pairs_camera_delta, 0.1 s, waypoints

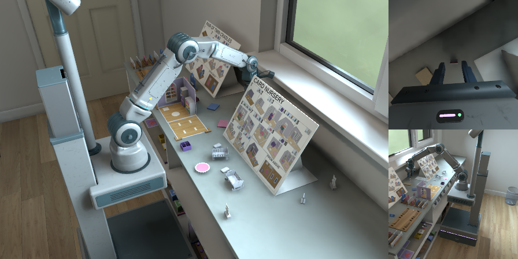R 302 -111 1751, 32 78 54, -3 57 -82, 38. Base. Camera 1710, -5 -82 -57

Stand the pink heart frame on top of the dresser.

position x=+1 y=+20 z=+14 rotation rx=+0.1 ry=+1.7 rz=+1.2 | base forward=+0 left=+0 turn_left=+0.0
